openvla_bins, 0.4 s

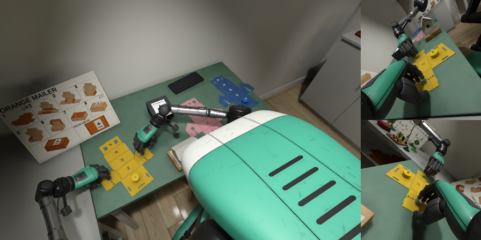R -166 143 936, -15 75 65, -73 35 -58, 30, tips 15 24 125, 21 69 125, 4 69 125, -13 70 122, -28 72 109. L -341 269 844, 22 43 88, -72 68 -16, 30, tips 15 -25 124, 21 -69 125, 4 -69 125, -12 -70 122, -28 -72 109. Base. Camera 861, -2 -60 -80

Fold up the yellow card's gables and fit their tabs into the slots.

128 132 133 128 128 127 81 128 128 128 128 128 128 128 128 128 128 128 128 128 128 128 129 131 134 128 128 128 79 128 128 128 128 128 128 128 128 128 128 128 128 128 128 128 128 128 128
